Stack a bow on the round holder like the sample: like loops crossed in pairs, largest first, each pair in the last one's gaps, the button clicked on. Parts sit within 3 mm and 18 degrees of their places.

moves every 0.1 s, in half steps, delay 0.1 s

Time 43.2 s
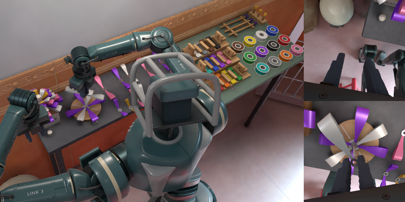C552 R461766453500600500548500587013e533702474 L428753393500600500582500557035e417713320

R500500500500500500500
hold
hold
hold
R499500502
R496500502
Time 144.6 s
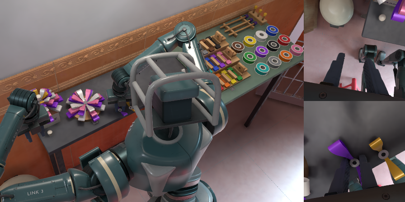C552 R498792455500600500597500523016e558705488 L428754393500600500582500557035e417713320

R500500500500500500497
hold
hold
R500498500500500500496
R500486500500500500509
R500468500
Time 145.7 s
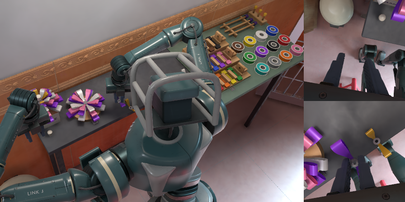C552 R496773455500600500599500513014e561697486 L428754393501600500582500557035e417713320

R443462497500566500500
R441484498500570500500
R441494498500570500500e450484470
R442500499502570501500
R442500499502570501500
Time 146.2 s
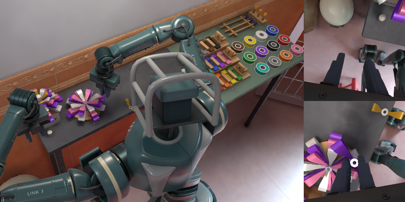C552 R481765454501600500589499454014e551691479 L428754393500600500582500557035e417713320

R442502499500570503500
R442502499499570502500
R446502497500564500500
R453502497500556500500
R464502499502542501500
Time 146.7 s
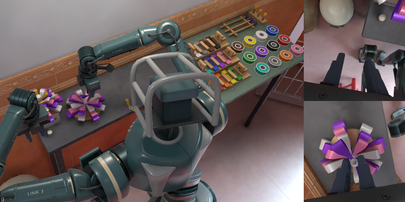C552 R466766453501600500545499411014e538690471 L428753393500600500582500557035e417713320

R476500500502528501500
R488500499500516500509
R497500500
hold
hold
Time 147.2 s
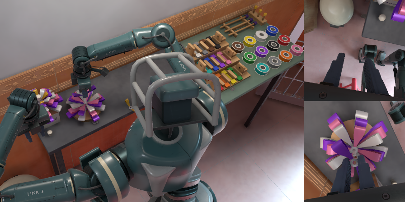C552 R462766453500600500527500404014e533691467 L428753393500600500582500557035e417713320

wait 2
R500516500e497500498
R500530500
R500528500
R500520503
R500516500
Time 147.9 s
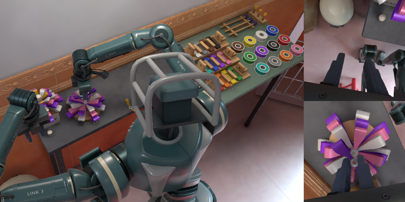C552 R462770453500600500527500404014e532692467 L428754393500600500582500557035e417713320

R500516500
R500510500
hold
hold
R500512500
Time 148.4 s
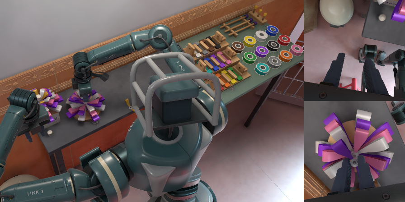C552 R462774453500600500527500404013e531694468 L428754393501600500582500557035e417713320

R500524500
R500522500
R500512500500500500510
R500504500502500501506
hold
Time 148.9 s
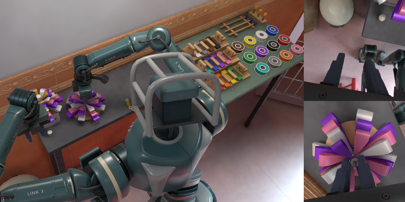C552 R462778453500600500527500404019e530696468 L428753393500600500582500557035e417713320

hold
R500496500
R500478500
R503456502500498500500
R519434508498490499500
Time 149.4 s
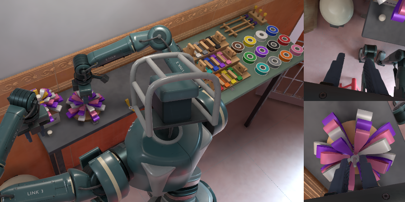C552 R462774453500600501528501404019e531694468 L428754393501600500582500557035e417713320

R540426516498480499503
R574454530500464500500e577468532
R601492541500450500500e598484549
R613512548498444499500e609500554
R616516550498442499500e614512550
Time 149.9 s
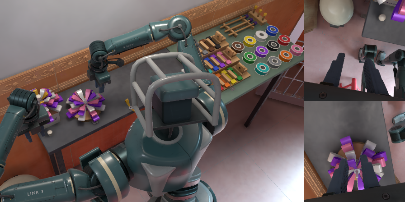C552 R479764461500600500555500417022e547688475 L428753393501600500582499557035e417713320

R615516549500442500500e617518543
R615518549500442500500e618524534
R616518550500442497500
R616518547500442497500
R615516549500442500500
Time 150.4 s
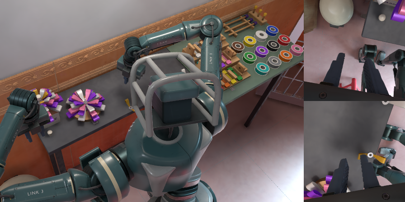C552 R510768474499600500590500457022e579693486 L428754393501600500582499557035e417713320

R615516549500442500500e625548492
R615518549501442498500e622558483
R610522545501444498500e614576477
R593540541500452497500
R570558532500464497500
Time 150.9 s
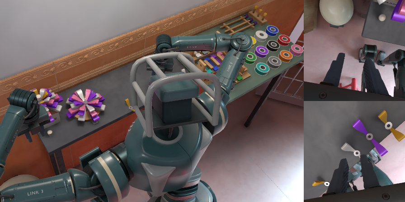C552 R540773487499600500600501508022e613709484 L428754393501600500582499557035e417713320

R539558518501480498500e535546488
R517546507
R503526502
R499508502500500500500
hold
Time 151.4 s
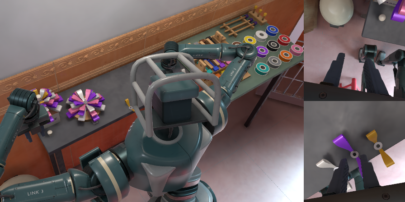C552 R547785490500600500598500521022e622720481 L428753393501600500582500557035e417713320

hold
R502522501500498500500
R500544503500494500500
R500542503
R500524500500498500497
R501512498500500500496
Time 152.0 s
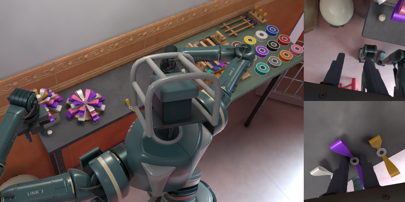C552 R547791491500600500597500523022e621721482 L428753393500600500582500557035e417713320

R500504500
R500500500500500500497
hold
R500500500500500500497
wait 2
R500498500500500500496
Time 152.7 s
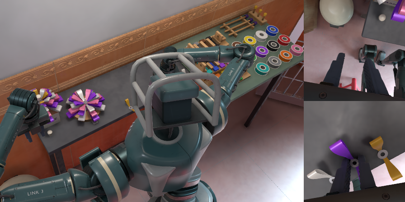C552 R548792491500600500597500524015e621721482 L428754393501600500582500557035e417713320

R498484499500500500509
R498462499
R498432499500500500509
R494408498
R472400488e478458507
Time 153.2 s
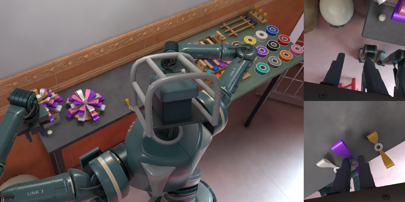C552 R547782491500600500597500523014e621720481 L428753393500600500582500557035e417713320

R446408477
R415438465
R392472456500498500500
R384496450e377448529
R382502449500498500500e373454518
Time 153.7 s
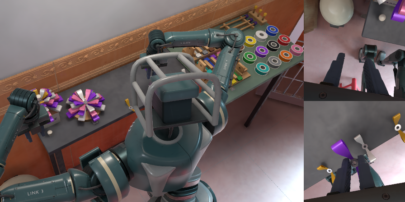C552 R527765482500600500597500524014e605707487 L428754393500600500582500557035e417713320

R381502451e371466510
R381502451e370478501
R381504451499498502500e372484491
R381504451
R378502451500498503500
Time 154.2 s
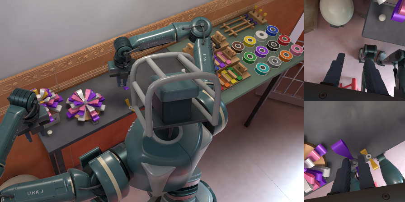C552 R495765468501600500597499526014e570698488 L428753393500600500582500557035e417713320

R380502452
R387502455e392506456
R399502459500498503500
R423502470
R447502482
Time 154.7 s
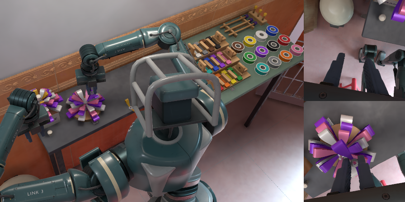C552 R466766455500600500596500527014e540699477 L428754393500600500582500557035e417713320

R473502493502500501509
hold
hold
hold
hold
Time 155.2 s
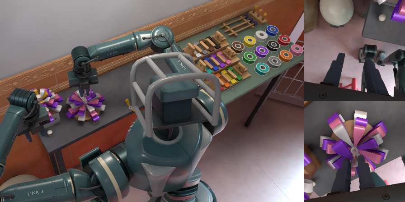C552 R461766453500600500596500527014e533701474 L428753393500600500582500557035e417713320

hold
R499514502
R499528502
R499530502
R499522502
R502518501
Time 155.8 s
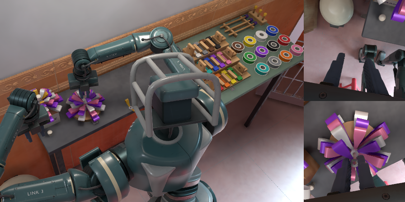C552 R461770454500600500596500527013e533703474 L428754393501600500582500557035e417713320

R502514501
R500508500
hold
hold
R500500500
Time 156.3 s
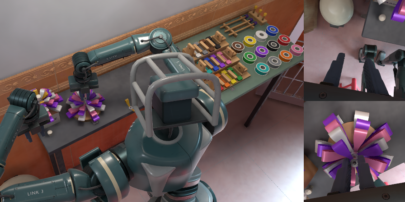C552 R461773454500600500596500527013e532704475 L428754393501600500582500557035e417713320

hold
R500506500
R500510500
R500512500
R500508500500500500510
R500504500500500500506
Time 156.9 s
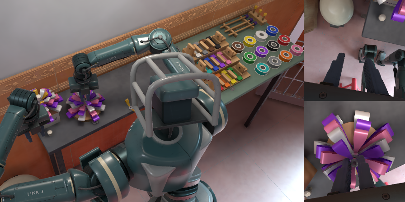C552 R461775454500600500596500527013e532705475 L428753393501600500582500557035e417713320

R500502500
hold
R500496500
R500478500
R504456501
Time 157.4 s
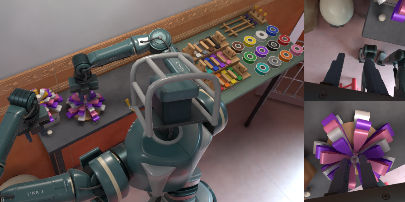C552 R461775454500600500596500528019e532705475 L428754393501600500582500557035e417713320

R526440508e530464506
R553440518498500499503e555458519
R584468530
R606500537500502500500
R618516541
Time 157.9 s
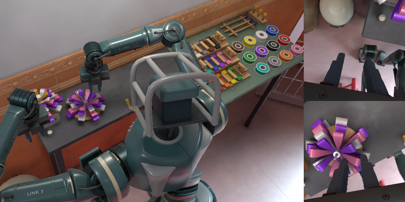C552 R475764459500600500596500527022e543697479 L428754393501600500582499557035e417713320

R618518541
R618520541498502499500e617508528
R618520541e619510518
R618518541
R616518540500502497500
